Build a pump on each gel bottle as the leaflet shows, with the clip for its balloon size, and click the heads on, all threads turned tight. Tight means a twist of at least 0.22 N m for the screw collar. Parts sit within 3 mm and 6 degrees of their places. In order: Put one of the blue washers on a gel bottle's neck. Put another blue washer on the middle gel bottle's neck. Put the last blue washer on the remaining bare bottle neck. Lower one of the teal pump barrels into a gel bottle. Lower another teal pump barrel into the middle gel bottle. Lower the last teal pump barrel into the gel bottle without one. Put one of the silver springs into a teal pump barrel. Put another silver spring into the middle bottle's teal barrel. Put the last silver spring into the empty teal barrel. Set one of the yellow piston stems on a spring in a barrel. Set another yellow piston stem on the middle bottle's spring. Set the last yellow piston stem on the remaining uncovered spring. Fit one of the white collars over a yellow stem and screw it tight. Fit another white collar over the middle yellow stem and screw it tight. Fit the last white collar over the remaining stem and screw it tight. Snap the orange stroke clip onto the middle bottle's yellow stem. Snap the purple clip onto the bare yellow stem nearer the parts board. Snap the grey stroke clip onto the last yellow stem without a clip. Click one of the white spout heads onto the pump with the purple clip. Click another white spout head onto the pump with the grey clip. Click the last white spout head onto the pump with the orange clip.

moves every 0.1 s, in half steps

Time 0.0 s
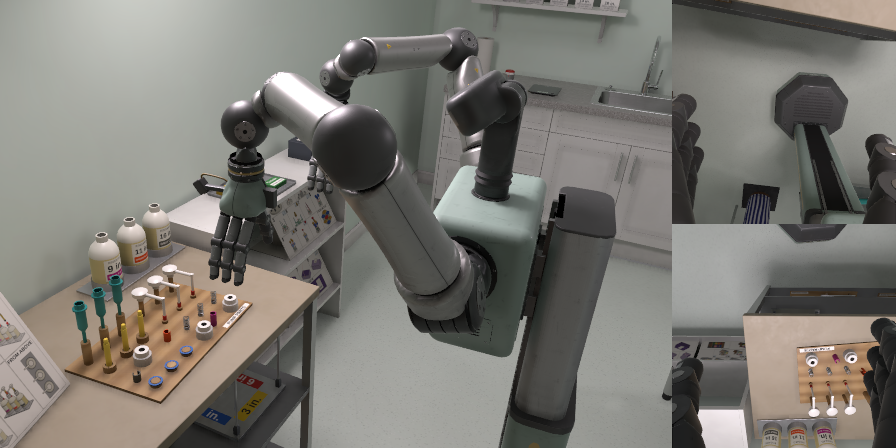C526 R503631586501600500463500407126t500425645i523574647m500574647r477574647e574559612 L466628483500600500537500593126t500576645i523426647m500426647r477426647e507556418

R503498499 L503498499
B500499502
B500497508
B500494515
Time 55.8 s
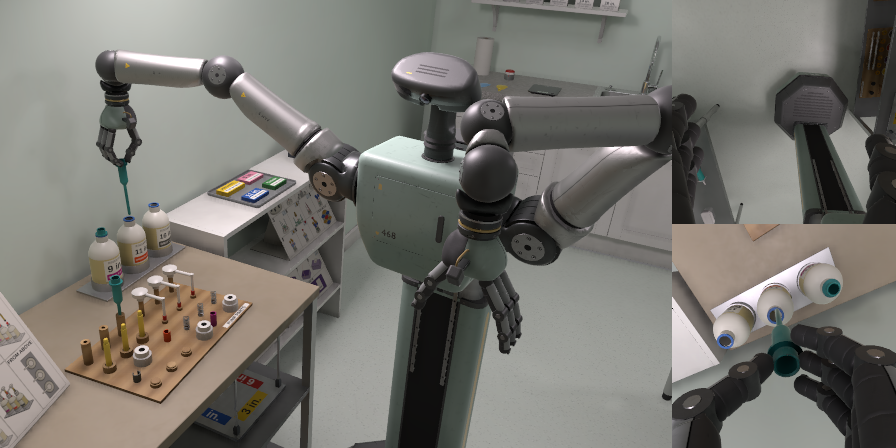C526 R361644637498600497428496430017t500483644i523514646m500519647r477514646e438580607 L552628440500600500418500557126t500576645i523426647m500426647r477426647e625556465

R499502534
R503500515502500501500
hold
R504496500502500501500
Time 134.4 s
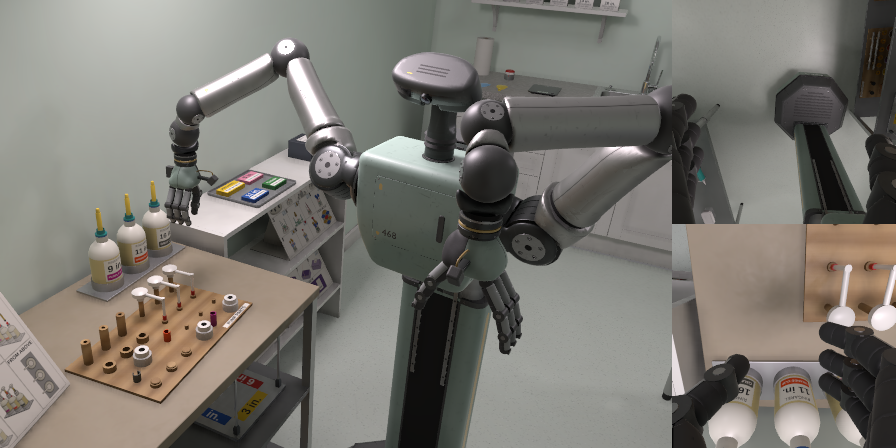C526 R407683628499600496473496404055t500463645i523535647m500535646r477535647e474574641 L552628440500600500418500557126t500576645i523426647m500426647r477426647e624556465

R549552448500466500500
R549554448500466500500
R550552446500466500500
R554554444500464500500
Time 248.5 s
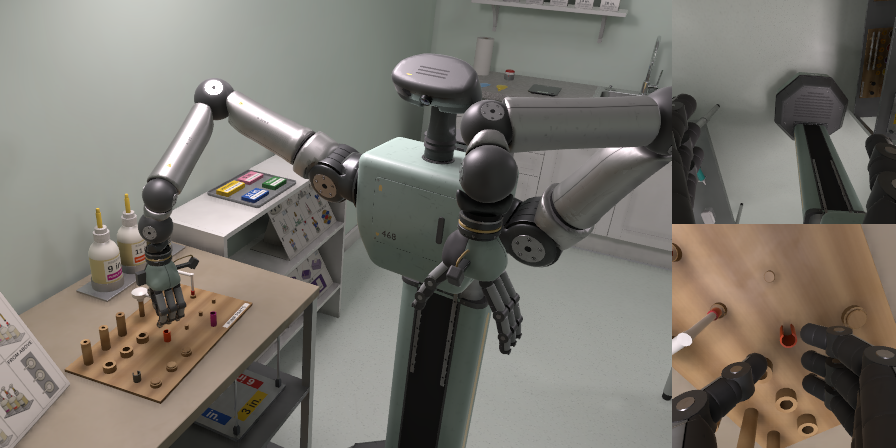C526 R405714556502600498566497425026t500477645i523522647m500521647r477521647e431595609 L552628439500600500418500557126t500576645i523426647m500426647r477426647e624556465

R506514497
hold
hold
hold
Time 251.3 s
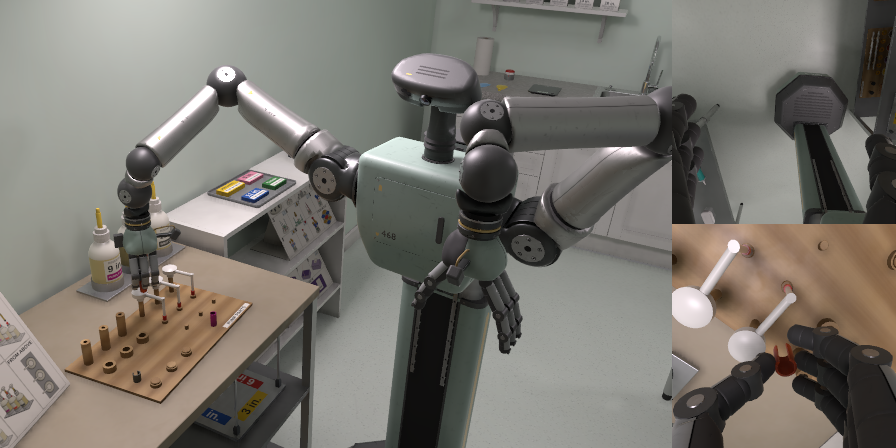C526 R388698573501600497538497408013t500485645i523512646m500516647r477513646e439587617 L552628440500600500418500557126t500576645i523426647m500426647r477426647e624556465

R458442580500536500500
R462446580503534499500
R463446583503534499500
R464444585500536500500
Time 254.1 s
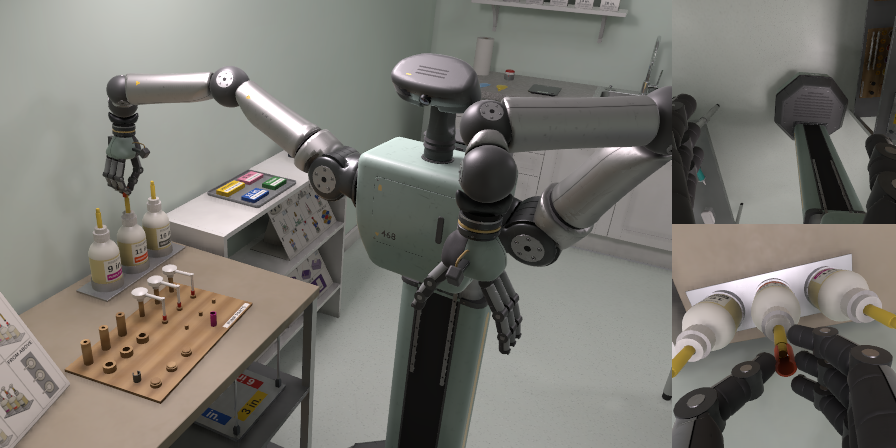C526 R361667640495600494448492415013t500485645i523512646m500516647r477512646e440589620 L552628439500600500418500557126t500576645i523426647m500426647r477426647e624556465

R503518502
R503526502
R503536502
R502536501
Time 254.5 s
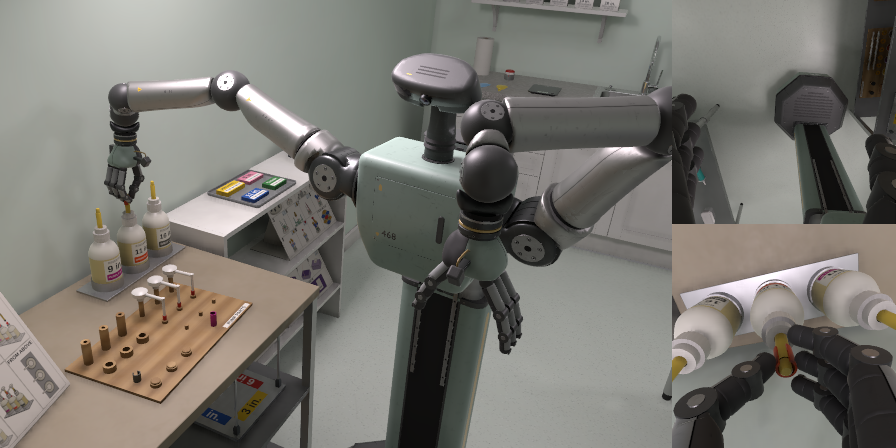C526 R361674641495600494448492415013t500485645i523512646m500516647r477512646e439592622 L552628440500600500418500557126t500576645i523426647m500426647r477426647e625556465

R503532499
R504524500
R504516500502500501500
R504506500
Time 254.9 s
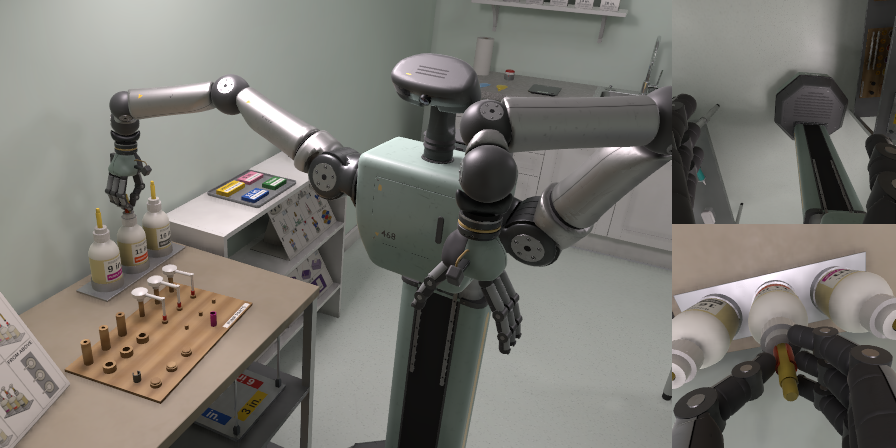C526 R361679640495600495448493415013t500485645i523512646m500516647r477512646e439595624 L552628440500600500418500557126t500576645i523426647m500426647r477426647e625556465

hold
hold
hold
Rt500501500m500497499
Rt500501500m500499500
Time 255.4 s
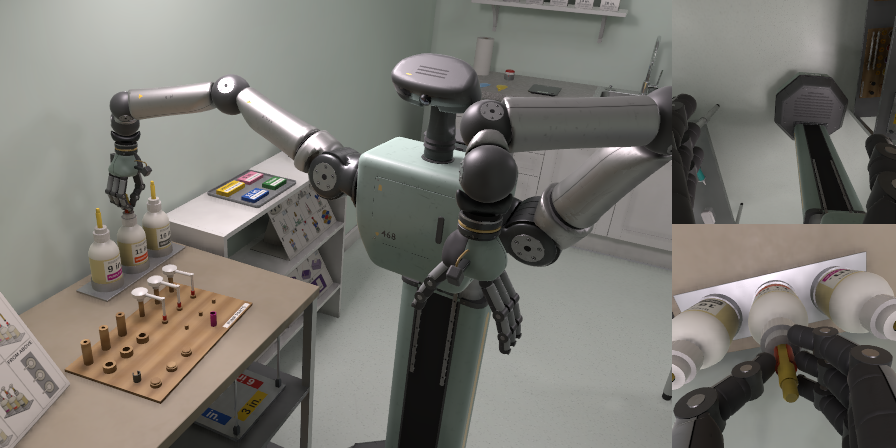C526 R361679640495600495448493415013t500485645i523512646m500516647r477512646e439595624 L552628440500600500418500557126t500576645i523426647m500426647r477426647e625556465

Rt500499500i500501500m500501500r500501500
hold
Rt500499500i500502500m500501500r500502500
Rt500498500i500502500m500502500r500502500
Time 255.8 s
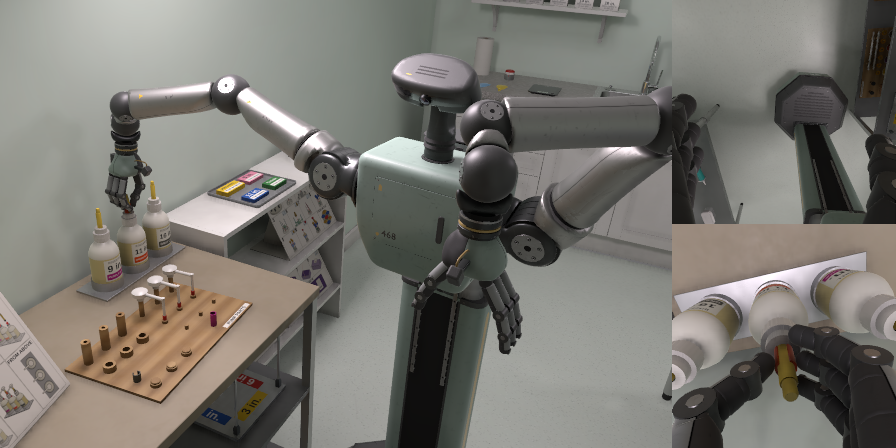C526 R361679640495600495448493415015t500484645i523513646m500517647r477513646e439595624 L552628440500600500418500557126t500576645i523426647m500426647r477426647e624556465

Rt500494500i500506500m500505500r500505500
Ri500507500r500507500
hold
Rm500501500r500504501
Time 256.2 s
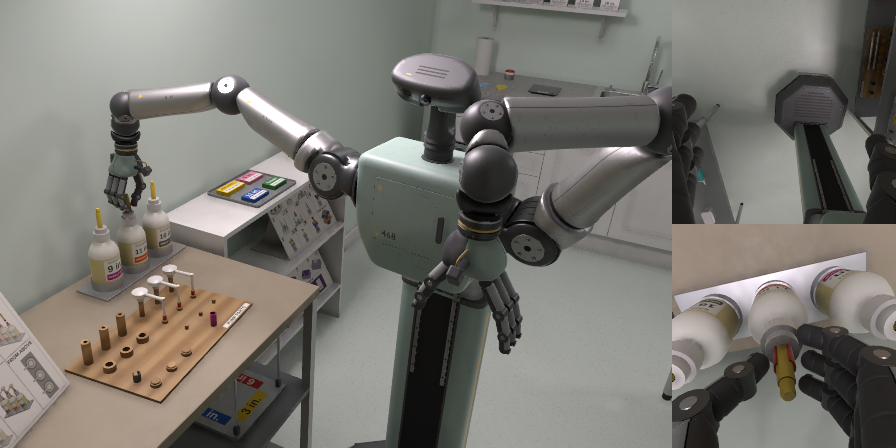C526 R361679640495600495448493415025t500479645i523519646m500522647r477519646e439595624 L552628440500600500418500557126t500576645i523426647m500426647r477426647e625556465

hold
Rm500499500
R503490502501500498500
R503478502503500495500
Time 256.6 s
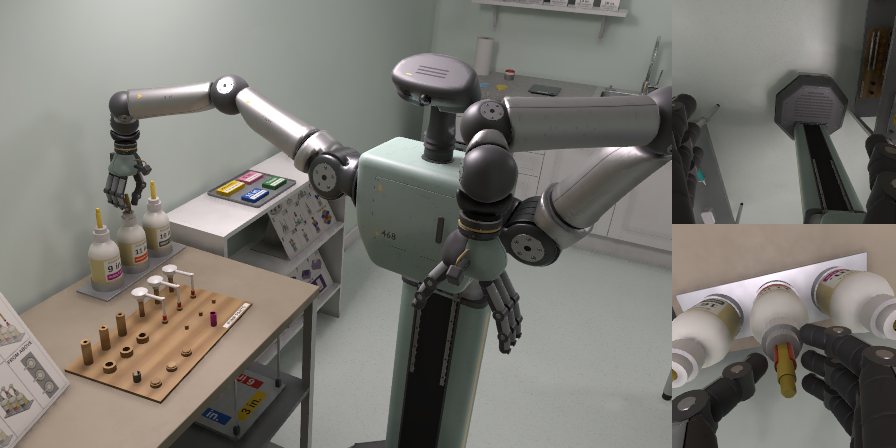C526 R361678641496600495448494415025t500478645i523520646m500521647r477521647e439595624 L552628440500600500418500557126t500576645i523426647m500426647r477426647e625556465

R503460499503500495500
R504440498502500497500
R507436495
R516452489
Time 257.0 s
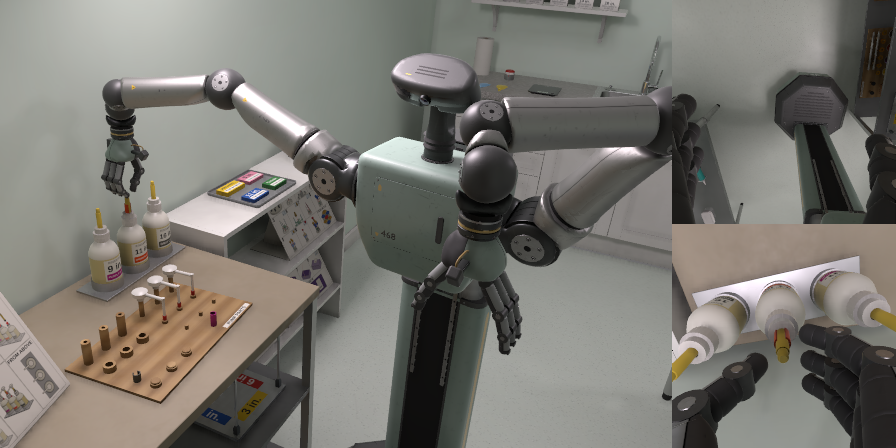C526 R362667640498600497448497415025t500478645i523520646m500521647r477521647e438590617 L552628439500600500418500557126t500576645i523426647m500426647r477426647e625556465

R531474474500498500500t500499500i500501501m500501500e535458516
R552498454500496500500e555458544
R568518443500494500500i500501500e562472560
R575530435500494500500e560488560
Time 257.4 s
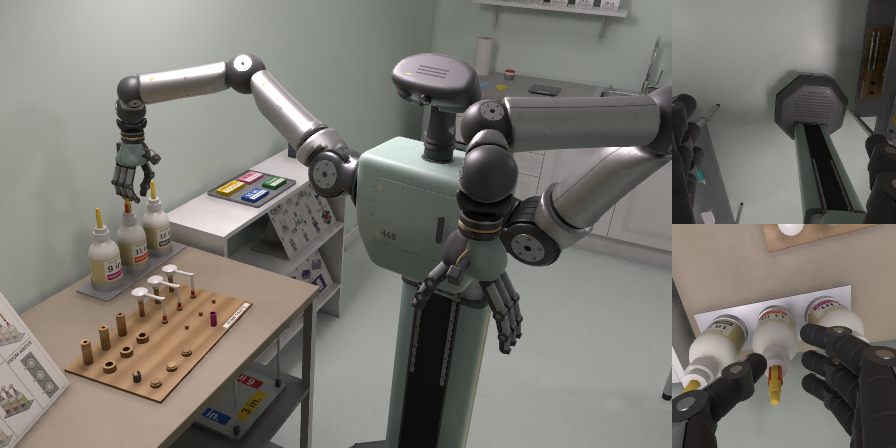C526 R373669629498600497451496413027t500477645i523521647m500522647r477521647e448582626 L552628440500600500418500557126t500576645i523426647m500426647r477426647e625556465

R576540433500494500500e552498554
R573546434500492500500
R572550433500492500500
R571552435498492499500
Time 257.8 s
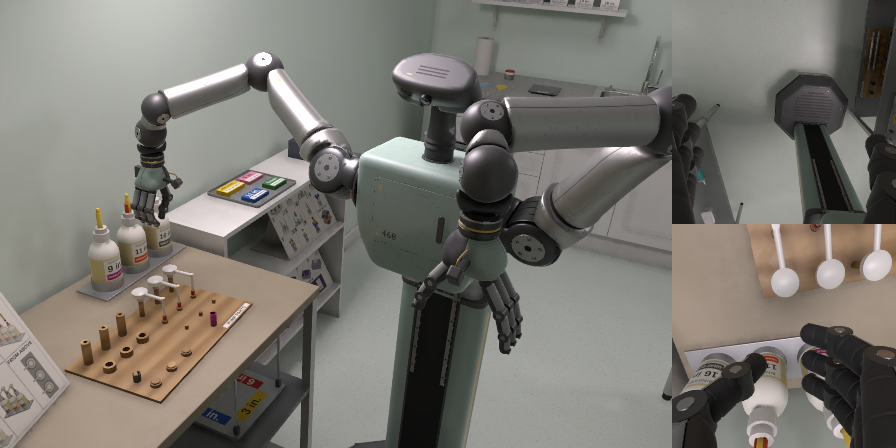C526 R389679614498600497455497411027t500477645i523522647m500522647r477521647e458582637 L552628440500600500418500557126t500576645i523426647m500426647r477426647e624556465

R572554436498492499500
R571554438498492499500
R570554437498492499500
R569554438500492500500
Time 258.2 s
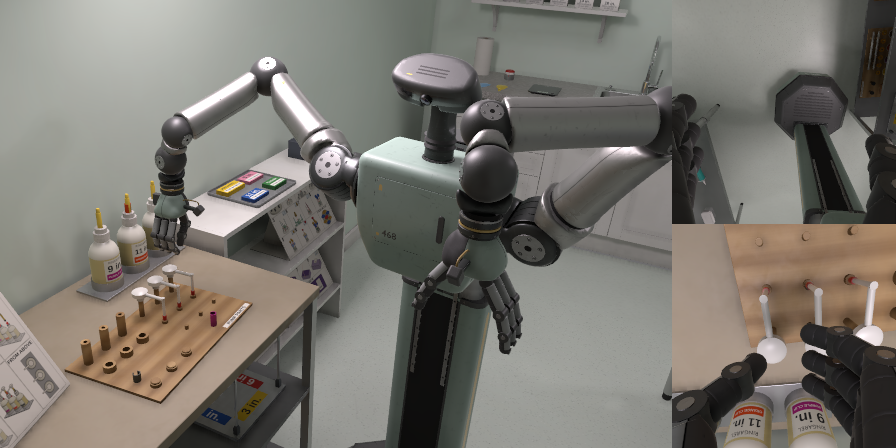C526 R404692600499600497461496408027t500477645i523522647m500522647r477521647e461586641 L552628440500600500418500557126t500576645i523426647m500426647r477426647e624556465

R570554437500492500500
R568552436498492499500
R566552434498494499500
R568552436500494500500
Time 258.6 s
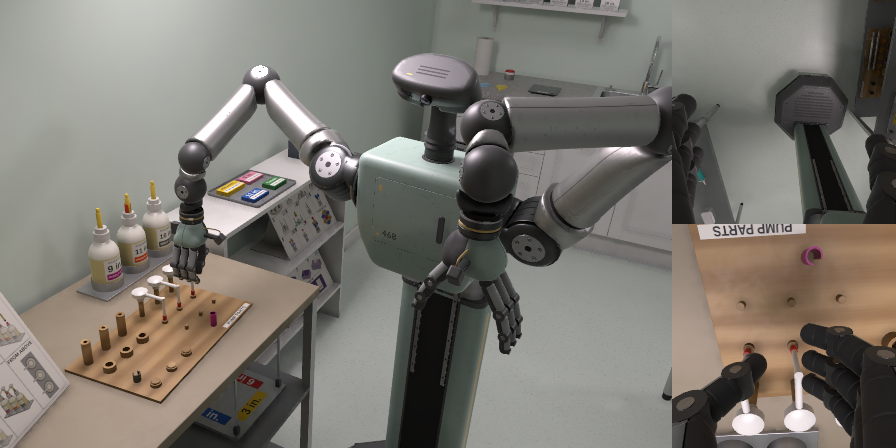C526 R419704586499600497466497406027t500477645i523522647m500522647r477521647e456592641 L552628440500600500418500557126t500576645i523426647m500426647r477426647e624556465

R565550436500494500500
R561544439500494500500
R548534449
R534522466
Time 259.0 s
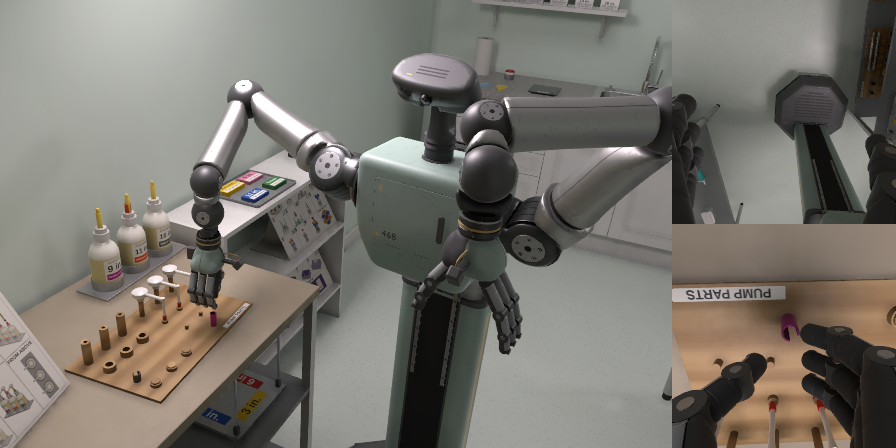C526 R430713574499600497469497405027t500477645i523522647m500522647r477521647e447601637 L552628440500600500418500557126t500576645i523426647m500426647r477426647e624556465

R519512483
hold
R503498499
hold
hold
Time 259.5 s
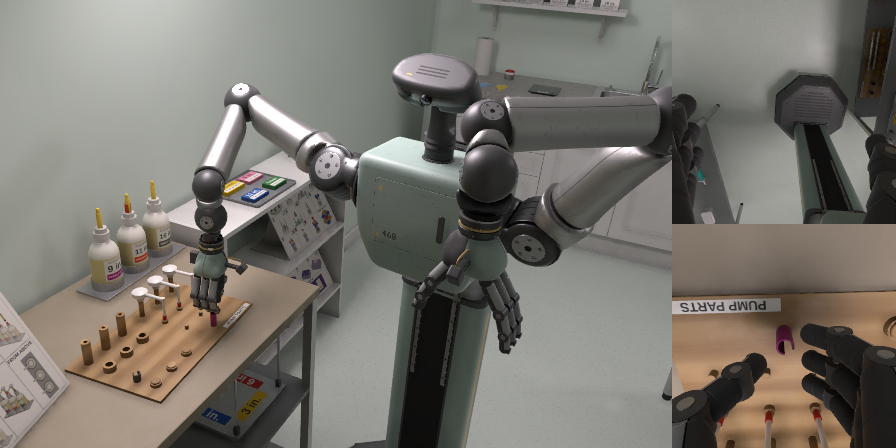C526 R432715572499600497469497405027t500477645i523522647m500522647r477521647e445603636 L552628440500600500418500557126t500576645i523426647m500426647r477426647e624556465

hold
hold
R502500501
hold
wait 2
